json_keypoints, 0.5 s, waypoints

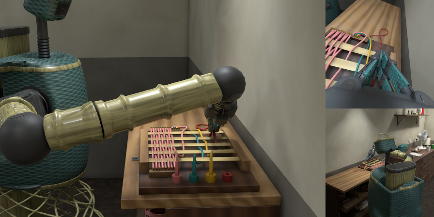R 731 -197 86, -26 72 -65, 94 34 0, 4. Base. Camera 925 -1334 432, -28 92 -26, 96 29 0
{"arm": {"points": [762.3, -282.4, 163.5, 720.2, -200.6, 85.5, 742.6, -192.5, 85.6]}, "base": [0.0, 0.0, 0.000]}

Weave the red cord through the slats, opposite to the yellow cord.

{"arm": {"points": [766.1, -291.6, 162.0, 730.4, -222.4, 70.2, 749.2, -215.6, 70.2]}}
